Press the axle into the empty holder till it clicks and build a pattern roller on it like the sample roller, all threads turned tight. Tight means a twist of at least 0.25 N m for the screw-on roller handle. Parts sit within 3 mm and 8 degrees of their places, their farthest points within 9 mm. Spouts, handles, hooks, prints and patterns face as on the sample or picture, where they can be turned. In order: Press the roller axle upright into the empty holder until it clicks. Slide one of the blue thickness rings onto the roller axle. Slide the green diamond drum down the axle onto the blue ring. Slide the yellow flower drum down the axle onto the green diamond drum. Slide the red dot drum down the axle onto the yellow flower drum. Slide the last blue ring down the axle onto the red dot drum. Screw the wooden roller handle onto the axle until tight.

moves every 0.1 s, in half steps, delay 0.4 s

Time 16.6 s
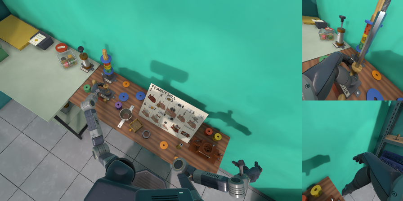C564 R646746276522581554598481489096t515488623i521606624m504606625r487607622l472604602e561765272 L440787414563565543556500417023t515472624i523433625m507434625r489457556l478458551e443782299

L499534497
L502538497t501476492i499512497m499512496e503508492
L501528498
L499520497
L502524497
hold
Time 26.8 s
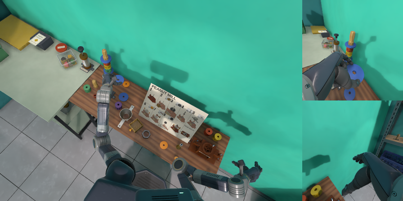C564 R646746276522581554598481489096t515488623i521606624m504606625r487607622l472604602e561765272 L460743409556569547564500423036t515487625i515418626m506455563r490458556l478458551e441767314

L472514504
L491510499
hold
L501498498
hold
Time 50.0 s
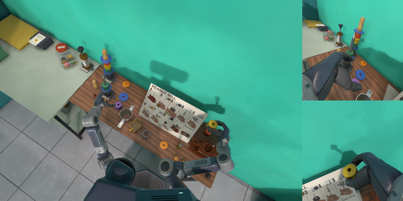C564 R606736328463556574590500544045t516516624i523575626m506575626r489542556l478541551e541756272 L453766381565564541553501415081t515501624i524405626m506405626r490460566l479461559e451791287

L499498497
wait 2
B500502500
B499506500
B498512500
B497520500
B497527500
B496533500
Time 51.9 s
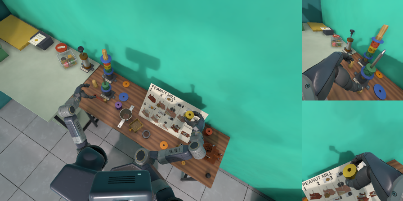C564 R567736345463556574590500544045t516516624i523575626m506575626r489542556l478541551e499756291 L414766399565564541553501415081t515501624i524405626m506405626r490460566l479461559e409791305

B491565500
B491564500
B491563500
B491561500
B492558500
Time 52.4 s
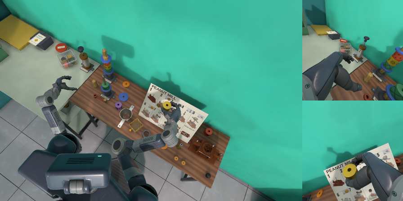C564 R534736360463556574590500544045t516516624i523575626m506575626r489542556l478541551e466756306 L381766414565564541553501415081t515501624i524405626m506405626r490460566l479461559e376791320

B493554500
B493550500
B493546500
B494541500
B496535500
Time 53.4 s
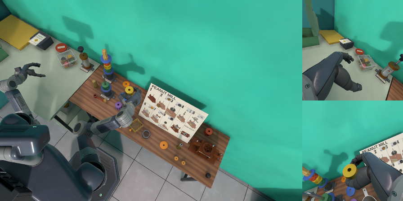C564 R483736383463556574590500544045t516516624i523575626m506575626r489542556l478541551e417756328 L330766437565564541553501415081t515501624i524405626m506405626r490460566l479461559e326791342

hold
R486498508500516500500
R463496522500532500500
R437488536498538499500
R425482548498538499500
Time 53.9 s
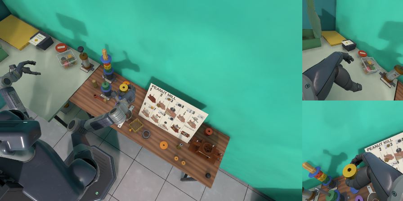C564 R477736385463556574590500544045t516516624i523575626m506575626r489542556l478541551e413756330 L324766439565564541553501415081t515501624i524405626m506405626r490460566l479461559e322791344

R422478557500538500500
R420474561500540500500
R420478561500540500500
R418486560501538498500
R426502550501538498500
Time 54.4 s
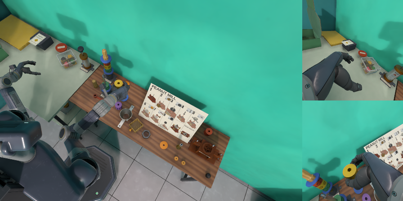C564 R465734395486557581599500516045t516516624i523575626m506575626r489542556l478541551e396759318 L324766439565564541553501415081t515501624i524405626m506405626r490460566l479461559e322791344

R441514538500540500500
R462524523500540500500
R478526512502536501500
R493518503502520501500
hold
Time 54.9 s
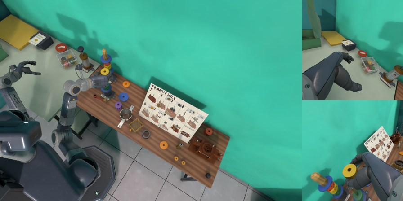C564 R445732411517558580598499480045t516516624i523575626m506575626r489542556l478541551e393754319 L324766439565564541553501415081t515501624i524405626m506405626r490460566l479461559e322791344

hold
R500498496499500502500t500518497r500501500
hold
hold
hold
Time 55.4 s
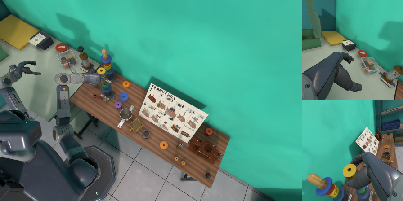C564 R441736414533557575592499460045t516516624i523575626m506575626r489542556l478541551e394752321 L325766439565564541553501415081t515501624i524405626m506405626r490460566l479461559e322791344

R500500496e495496497
R500502496
R500504496503502499500
R500508496
R499510497500500500500
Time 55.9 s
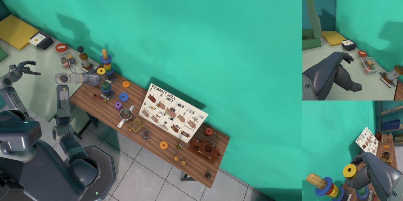C564 R441736413533558575592499460045t515516624i523575626m506576626r490543556l478541551e394751321 L324766439565564541553501415081t515501624i524405626m506405626r490460566l479461559e322791344

R499510497
R502510497
R502510497
R500508496
R499508497t502518497
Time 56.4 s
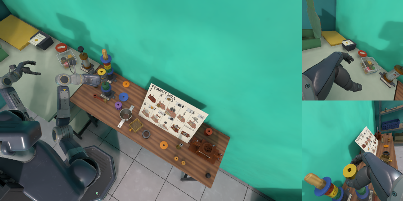C564 R441738413533557575591499460045t515516624i523575626m506576626r490543556l478541551e394753320 L324766439565564541553501415081t515501624i524405626m506405626r490460566l479461559e322791344

R499510497
R502510497
R502506497
hold
hold
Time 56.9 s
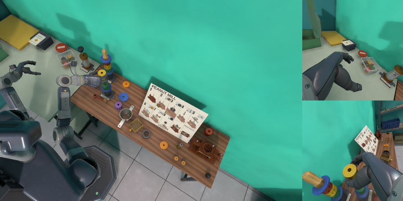C564 R441741413533557575591499460045t515516624i523575626m506576626r490543556l478541551e394755319 L324766439565564541553501415081t515501624i524405626m506405626r490460566l479461559e322791344

R500502496
R500516496
R499534497
R499552497
R500566496e503532483
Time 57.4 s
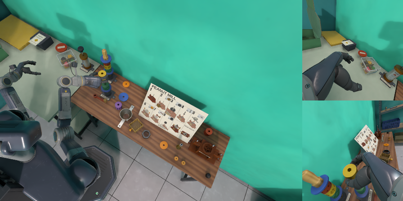C564 R441743413533557575591499460045t515516624i523575626m506575626r490543556l478541551e394755319 L324766439565564541553501415081t515501624i524405626m506405626r490460566l479461559e322791344

R500572496e504532482
R500568496e508530484
R500550496
R500528496
R500510496
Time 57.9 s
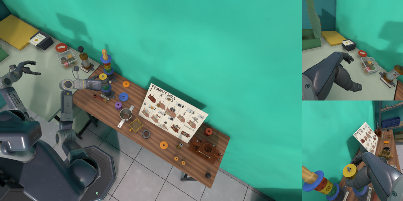C564 R441756413533557575592499460045t516516624i523575626m506575626r490543556l478541551e396763315 L325766439565564541553501415081t515501624i524405626m506405626r490460566l479461559e322791344

hold
hold
hold
Rt500509499i500495499m500496499
R499498497503500499500t499500500i500499500m500499500
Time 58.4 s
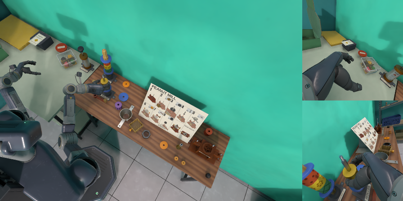C564 R441766413533557575592499460045t516516624i523575626m506575626r490543556l478541551e397767313 L324766439565564541553501415081t515501624i524405626m506405626r490460566l479461559e322791344

Rt500499500i500502500m500502500
R500498496500500500500t500498500i500503500m500503500
Rt500497500i500504500m500504500
R499498494t500492500i500508500m500508500r500499502l500499501
R495494485t500485500i500515500m500515500r500500504l501497503
R493488474499498502500t500488500i500514500m500514500r500499504l501498505
R499484460494486501500
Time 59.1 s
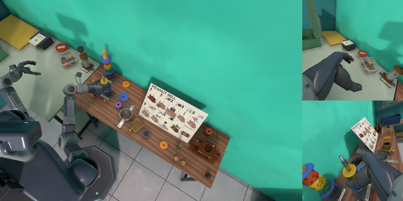C564 R441766413534557575591499460050t516513624i524578626m506578626r490543556l478541551e397767313 L325766439565564541553501415081t515501624i524405626m506405626r490460566l479461559e322791344

R510486447492472502500r500497504
R531490432491466504500r500498504l500501503
R553494422491466504500r500499504e504542448
R569496420489466503500l500500502
R575498422488466500500r500500502l500500502
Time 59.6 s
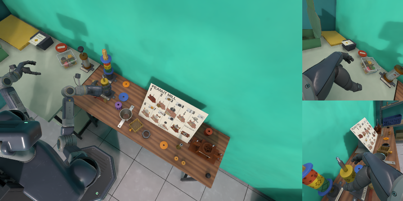C564 R440764407527560576594499466080t515499625i524594626m506594626r490542561l479539556e395772306 L324766439565564541553501415081t515501624i524405626m506405626r490460566l479461559e322791344

R577498426489468498500
R578498428489468498500l501500501
R580500432488466500500
R581502435488466500500
R582504436489464498500
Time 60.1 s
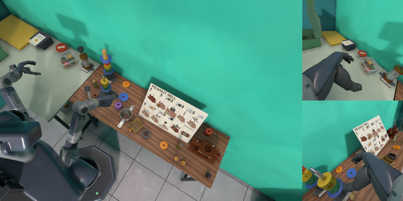C564 R455763387501567574600500498081t515499624i524595626m506595626r490540566l478539559e400782297 L325766439565564541553501415081t515501624i524405626m506405626r490460566l479461559e322791344

R581504438490464496500
R580504439492466495500
R579504441492466495500
R573504447492464495500e596470562
R565504453492466495500
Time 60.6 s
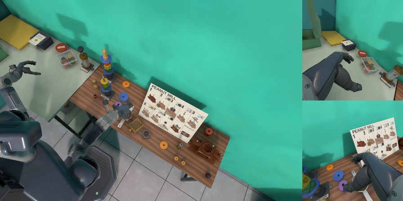C564 R476764369480574564596500530081t515499624i524595626m506595626r490540566l479539560e414782308 L324766439565564541553501415081t515501624i524405626m506405626r490460566l479461559e322791344

R549502462490466494500
R534500472493468493500
R517500485496480495500
R504500493
hold
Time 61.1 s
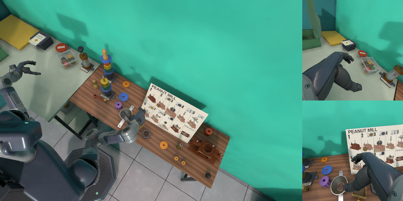C564 R495766355465580548581500558081t515499624i524595626m506595626r490540566l479539560e439776322 L325766439565564541553501415081t515501624i524405626m506405626r490460566l479461559e322791344

hold
hold
hold
hold
hold
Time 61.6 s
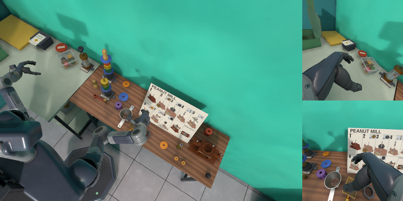C564 R498766352462583541573500568081t515499624i524595626m506595626r490540566l479539560e444775323 L324766439565564541553501415081t515501624i524405626m506405626r490460566l479461559e322791344

hold
B501498500
B502491500
R502502497 B505479500
B508468500
B511458500
B513450500
B514444500
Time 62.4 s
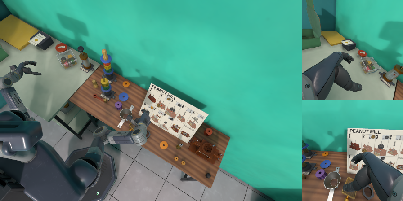C564 R500766351462583541573499568081t515499624i524595626m506595626r490540566l479539560e448775322 L327767438565564541553500415081t515501624i524405626m506405626r490460566l479461559e326791343

B515440500
B516437500
B516436500
B515437500
B515441500
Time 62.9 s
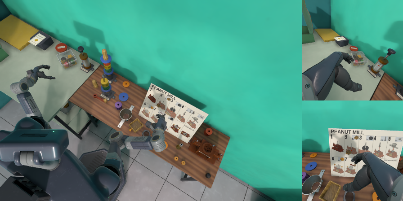C564 R529766342462583541573500568081t515499624i524595626m506595626r490540566l479539560e475775313 L356766429565564541553501415081t515501624i524405626m506405626r490460566l479461559e353791334

B514447500
B512454500
B509462500
B507471500
B504482500
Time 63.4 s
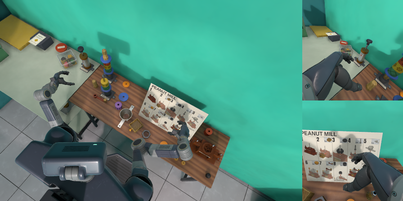C564 R562766331462583541573500568081t515499624i524595626m506595626r490540566l479539560e507775302 L389766418564564541553501415081t515501624i524405626m506405626r490460566l479461559e386791324

hold
hold
hold
hold
hold
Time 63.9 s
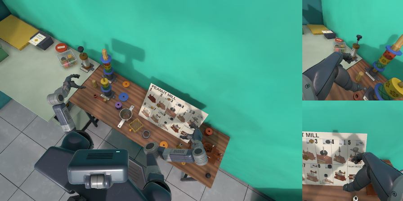C564 R575767326462582542573500568081t515499624i524595626m506595626r490540566l479539560e520775298 L402766414564564541553501415081t515501624i524405626m506405626r490460566l479461559e399791319

hold
hold
hold
hold
R515498491499502502500t500496500i500504500m500504500e511488509
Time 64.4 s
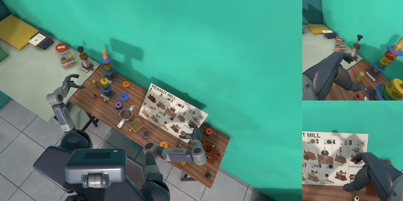C564 R574766327462583541573500568081t515499624i524595626m506595626r490540566l479539560e520775298 L401766414565564541553501415081t515501624i524405626m506405626r490460566l479461559e399791319

R533494481501504503500e507442545
R535486475501504503500e494380581
R523482474500502504500e496370575
R516480475498500503500e511394547
R521478471498502503500e522414528
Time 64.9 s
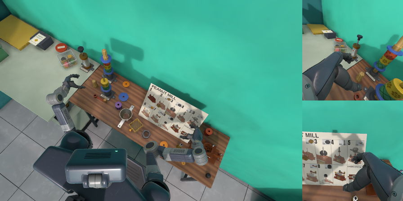C564 R578766325462582542574500567087t515496624i524598626m506598626r490540566l479539560e521770302 L401766414565564541553501415081t515501624i524405626m506405626r490460566l479461559e399791319

R527470468498502503500e532416520
R544458464499504506500e551402513
R557452465499504506500e563400501
R562464480499504506500e556414493 Le504496498
R567486499497506508500e546426486
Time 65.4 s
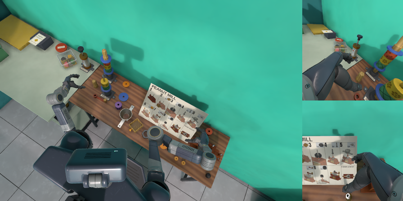C564 R584760318460581542575504566089t515495624i524599626m506599626r490540566l479539560e525741315 L401766414565564541553501415081t515501624i524405626m506405626r490460566l479461559e399791319

R574512521497506508500e540446485
R579532533499506506500e540482485
R578554537499506506500e546516484
R574570539500506507500e547532482
R570578539501508506500
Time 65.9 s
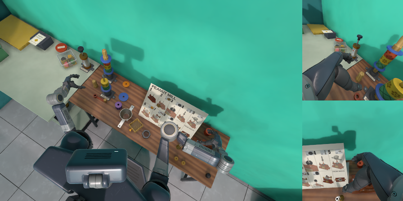C564 R601754316455579543578511562089t515495624i524599626m506599626r490540566l479539560e540719313 L401767414565564541553501415081t515501624i524405626m506405626r490460566l479461559e399792320

R565584536501508506500
R558590532500508507500
R552592526500508507500
R539586520500508507500
R527574514500506507500
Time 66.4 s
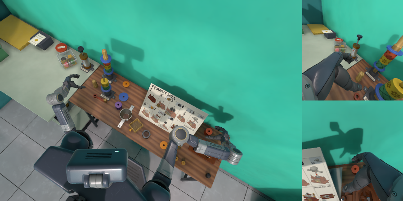C564 R621772327452576544579516559089t515495624i524599626m506599626r490540566l479539560e553726307 L401766414565564541553501415081t515501624i524405626m506405626r490460566l479461559e399791320

R511558509500506504500
R501538503501506503500
R497518501
hold
hold
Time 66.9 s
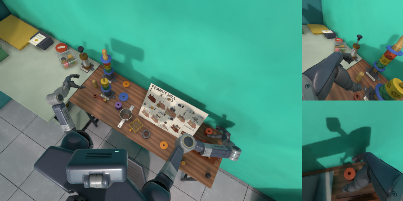C564 R631792333449573546581522554089t515495624i524599626m506599626r490540566l479539560e561737301 L401766414565564541553501415081t515501624i524405626m506405626r490460566l479461559e399791320

R496512500497500501500t500502500
R492524505t500510500i500491500m500491500
R490532508t500512500i500489500m500489500
R490532508t500511500i500490500m500489500
R493524507t500511500i500490500m500488500
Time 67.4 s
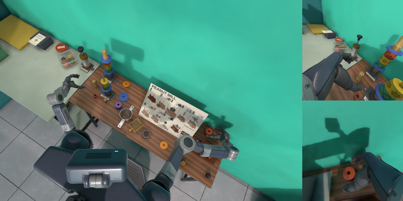C564 R630796333449573547582523553089t515495624i524599626m506599626r490540566l479539560e561739301 L401766414565564541553501415081t515501624i524405626m506405626r490460566l479461559e399791320

R495516504t499511500i500490500m500488500
R497508501t500510500i500490500m500488500
R498502499t500509500i500490500m500494500
Rt500497499i500494499m500500499
Rt500501499i500499499m500496498
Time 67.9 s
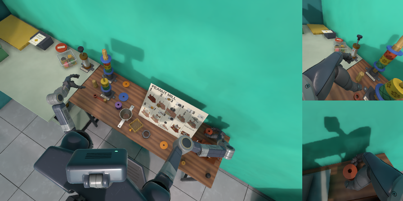C564 R628803335449573546581523553054t515513625i524582626m506581626r490540566l479539560e560743300 L401766414565564541553501415081t515501624i524405626m506405626r490460566l479461559e399791320

Rt500509499i499497499m500493498r500500498l500500498
Rt501518498i499495499m500491498r500500497
Rt501519497i499494499l501500497
Rt501519497i500493499m500490498r500500497
R499496497i500492499r500500497l501501498
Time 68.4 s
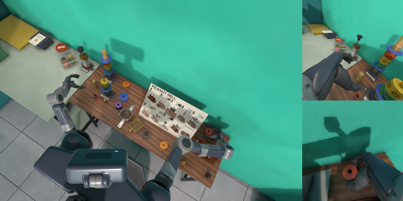C564 R628804336449573546582523553048t515513624i524575625m506577625r490540566l479539559e559743301 L401766414565564541553501415081t515501624i524405626m506405626r490460566l479461559e399791320

R498478496500498500500m500489498l500500498
R495456492i499492499r500500497l500500498e497476508
R486432484500494500500e497462512
R476416474500488500500m499489497r500501497l500501498e494458513
R468408468500486500500e489460514
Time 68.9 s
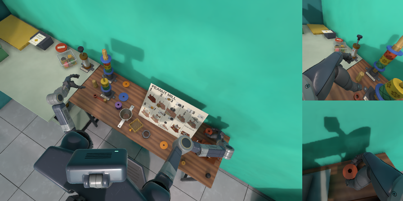C564 R628802335449573546581523553046t515515624i524575625m507577626r490540561l479540555e559742301 L401766414564564541553501415081t515501624i524405626m506405626r490460566l479461559e399791320

R462406467502488501500e489456514
R455408467502486501500r500501498l500501498e483454515
R447412467500486500500
R440414472499486502500
R432418477499486502500r500501499e465460518
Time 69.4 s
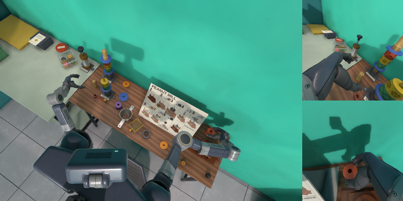C564 R621780329446573542576523560046t515515624i524575625m506577626r490541558l478541553e556731305 L401766414564564541553501415081t515501624i524405626m506405626r490460566l479461559e399791319

R424426486500486500500e452436520
R416434495502486501500e443414516
R408448508501486503500e430408510
R402462521499486502500e416416506
R402480533500486500500e410446508
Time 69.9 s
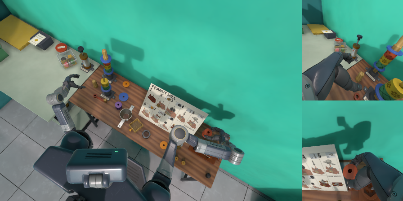C564 R604758322442573535569522569046t515515624i524575625m506577626r490542556l478542551e547718310 L401766414564564541553501415081t515501624i524405626m506405626r490460566l479461559e399791319

R404496541500486500500e409476509
R408510549499486502500e414500510
R411516553499488502500
R412518554500488500500e414524505
R413516552500488500500e418536503
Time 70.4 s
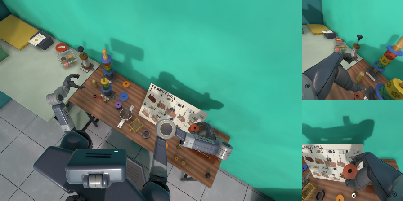C564 R578750329437573528560522577046t515515624i524575625m506577626r490542556l478542551e524701313 L401766414565564541553501415081t515501624i524405626m506405626r490460566l479461559e399791319

R418504541500488500500e426536498
R428492528502488501500e438528494
R446486516502488501500e459518493
R465484507500488500500e476514497
R485488502500492500500e493510500
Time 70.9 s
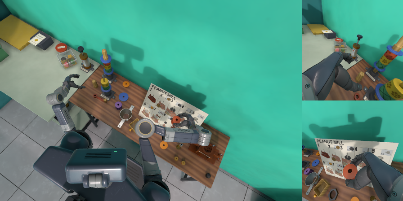C564 R554754343435573520551523583046t515515624i524575625m506577626r490542556l478542551e501707314 L401766414565564541553501415081t515501624i524405626m506405626r490460566l479461559e399791319

hold
Rt499518497r499501500
R500498496
hold
Re502520504
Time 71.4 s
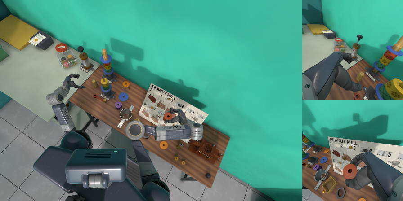C564 R545751346433573515544523587046t515515624i524575625m506577626r490542556l478542551e494711313 L401766414565564541553501415081t515501624i524405626m506405626r490460566l479461559e399791319

Re505542508
Re505544508
hold
hold
Rt502517497
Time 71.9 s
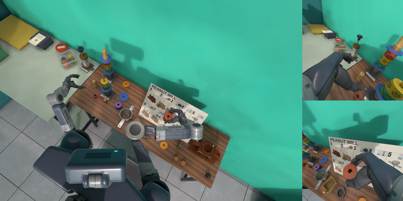C564 R545751346433573515544523587045t514515624i524575625m506577626r490543556l478542551e495715314 L401766414565564541553501415081t515501624i524405626m506405626r490460566l479461559e399791319

hold
hold
B500501500
B499507500
B497518500
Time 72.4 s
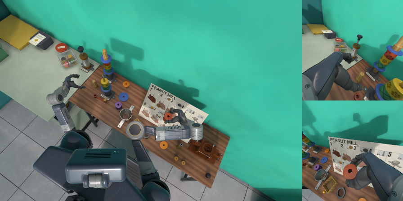C564 R545751346433573515544523587046t515515624i524575625m506577626r490543556l478542551e495718314 L401766414565564541553501415081t515501624i524405626m506405626r490460566l479461559e399791319

B496530500
B494539500
B493547500
B492553500
B492557500
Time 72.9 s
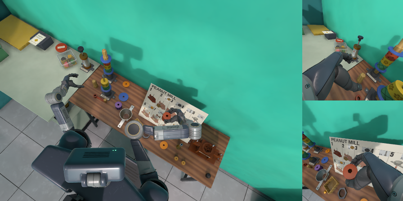C564 R540751348433572515544523587046t515515624i524575625m506576626r490543556l478542551e488718317 L396766417564565541553501415081t515501624i524405626m506405626r490460566l479461559e392791322

B491559500
B491559500
B492556500
B493551500
B494544500
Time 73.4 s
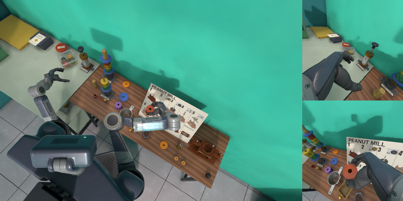C564 R512751360433573515544523587046t515515624i524575625m506576626r490543556l478542551e461718329 L368766429565564541553501415081t515501624i524405626m506405626r490460566l479461559e365791334

B495536500
B496526501
B497516501
hold
hold
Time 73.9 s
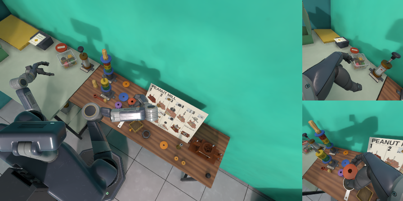C564 R487751371433573515544523587046t515515624i524575625m506576626r490543556l478542551e438718340 L343767440565564541553501415081t515501624i524405626m506405626r490460566l479461559e341791345

hold
hold
hold
hold
hold
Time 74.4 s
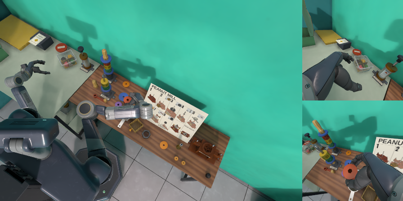C564 R484751372433573515544523587046t515515624i524575625m506576626r490543556l478542551e434718341 L340766441564564541553501415081t515501624i524405626m506405626r490460566l479461559e337791346

hold
hold
hold
R485492509500510500500t500518497e471484489
R468486525501522498500e441484477
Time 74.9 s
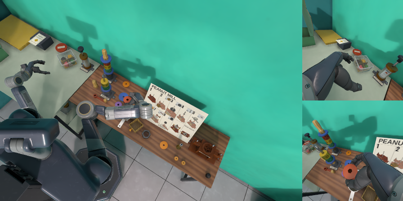C564 R483751373433573515544523587046t515515624i524575625m506576626r490543556l478542551e433718341 L339766441564564541553501415081t515501624i524405626m506405626r490460566l479461559e337791346

R450476542501526498500e421490467
R438468553501526498500e417500460
R434460560501526498500e419514456
R432456564501526498500e430520457
R431454565501526498500e443536462
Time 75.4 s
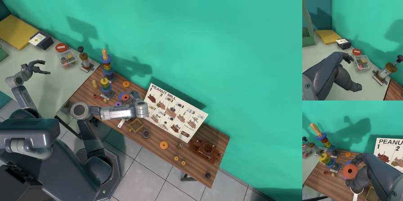C564 R477748379436573523555522581046t515515624i524575625m506577626r490543556l478542551e423715337 L339766441564564541553501415081t515501624i524405626m506405626r490460566l479461559e337791346

R429454564503526499500e455538467
R428462566503526499500e461524468 Le505496496
R430472567500526500500
R436486561500526500500
R445496550503526499500
